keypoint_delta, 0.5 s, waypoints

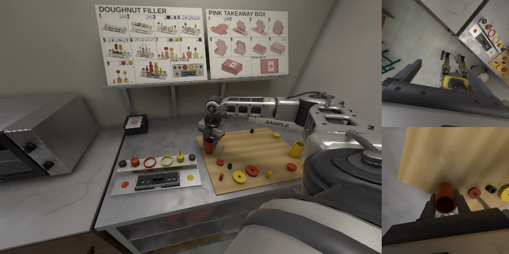R 90 427 442, 0 100 0, 78 0 -62, 41. L -335 17 21, 0 100 0, 79 0 61, 110. Base. Head -38 36. Camera 485, 0 59 81, 100 0 0

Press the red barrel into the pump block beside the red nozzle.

R493438497503500488494500510 B500500500 E500500
